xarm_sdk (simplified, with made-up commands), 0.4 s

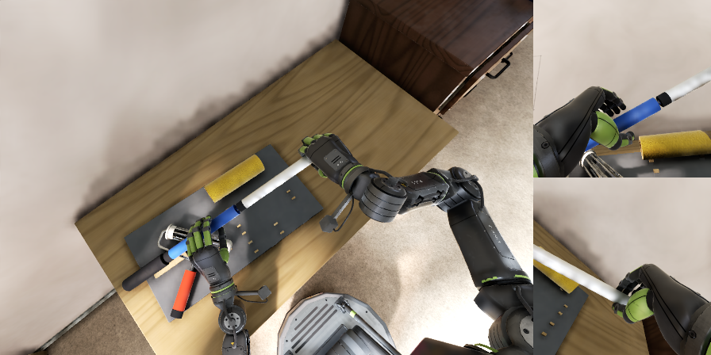R 549 -213 1052, 43 -20 -88, 90 4 43, 19, tips 16 29 124, 22 63 126, 4 62 126, -12 55 121, -27 58 109. L 602 63 938, 78 -54 -32, -48 -19 -85, 46, tips 15 -16 124, 21 -78 126, 4 -77 125, -12 -78 122, -28 -80 109. Base. Camera 387 64 1668, 29 -25 -92, -66 -76 0
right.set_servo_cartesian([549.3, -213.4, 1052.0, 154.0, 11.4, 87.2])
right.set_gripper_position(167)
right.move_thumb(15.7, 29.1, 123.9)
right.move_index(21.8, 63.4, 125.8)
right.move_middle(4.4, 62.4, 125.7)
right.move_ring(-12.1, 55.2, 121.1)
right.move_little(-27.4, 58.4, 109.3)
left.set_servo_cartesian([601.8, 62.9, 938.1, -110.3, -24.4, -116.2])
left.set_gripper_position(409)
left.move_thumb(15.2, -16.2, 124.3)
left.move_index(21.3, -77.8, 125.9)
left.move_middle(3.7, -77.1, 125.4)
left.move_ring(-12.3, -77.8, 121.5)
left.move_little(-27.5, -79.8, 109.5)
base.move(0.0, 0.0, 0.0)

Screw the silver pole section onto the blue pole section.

right.set_servo_cartesian([549.3, -213.0, 1052.4, 154.1, 11.5, 87.3])
right.set_gripper_position(35)
right.move_thumb(16.6, 51.2, 116.9)
right.move_index(20.4, 48.2, 120.6)
right.move_middle(4.5, 54.3, 122.5)
right.move_ring(-12.3, 55.8, 121.1)
right.move_little(-27.5, 59.1, 109.3)
left.set_servo_cartesian([594.6, 28.6, 952.6, -110.9, -24.6, -116.0])
left.set_gripper_position(270)
left.move_thumb(15.3, -28.7, 122.1)
left.move_index(21.2, -68.4, 124.1)
left.move_middle(3.7, -72.0, 124.4)
left.move_ring(-12.3, -73.8, 121.6)
left.move_little(-27.5, -75.8, 109.5)
base.move(0.0, 0.1, 0.0)
